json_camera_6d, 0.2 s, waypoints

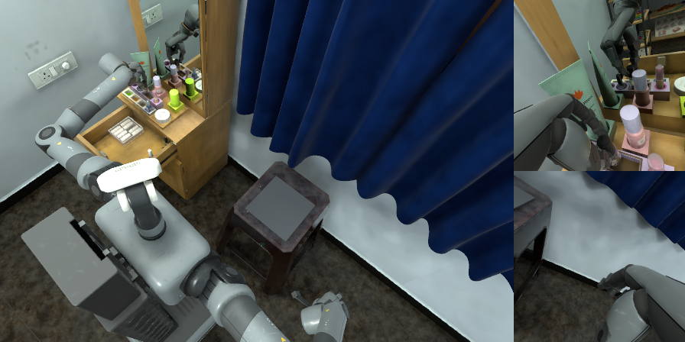R 227 478 1187, -12 50 86, 84 -41 35, 96, tips 17 -13 122, 29 106 123, 6 107 125, -18 107 121. L -500 -386 1454, 15 50 85, 6 86 -51, 5, tips 17 -31 124, 25 -62 125, 6 -45 63, -14 -43 57. Base. Camera 1365, 11 -50 -86
{"right": {"position": [0.227, 0.478, 1.187], "rotation": [-0.529, -0.762, 0.373, 0.841, -0.411, 0.353], "gripper": 0.096, "thumb": [0.017, -0.013, 0.122], "index": [0.029, 0.106, 0.123], "middle": [0.006, 0.107, 0.125], "ring": [-0.018, 0.107, 0.121]}, "left": {"position": [-0.500, -0.386, 1.454], "rotation": [0.987, -0.128, -0.101, 0.059, 0.856, -0.513], "gripper": 0.005, "thumb": [0.017, -0.031, 0.124], "index": [0.025, -0.062, 0.125], "middle": [0.006, -0.045, 0.063], "ring": [-0.014, -0.043, 0.057]}, "base": [0.000, 0.000, 0.000]}

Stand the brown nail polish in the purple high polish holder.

{"right": {"position": [0.227, 0.478, 1.187], "rotation": [-0.529, -0.762, 0.373, 0.841, -0.411, 0.353], "gripper": 0.096, "thumb": [0.017, -0.013, 0.122], "index": [0.029, 0.106, 0.124], "middle": [0.006, 0.107, 0.125], "ring": [-0.018, 0.107, 0.121]}, "left": {"position": [-0.501, -0.385, 1.457], "rotation": [0.987, -0.128, -0.101, 0.059, 0.856, -0.513], "gripper": 0.000, "thumb": [0.019, -0.040, 0.122], "index": [0.024, -0.055, 0.123], "middle": [0.006, -0.044, 0.064], "ring": [-0.013, -0.042, 0.057]}, "base": [0.000, 0.000, 0.000]}
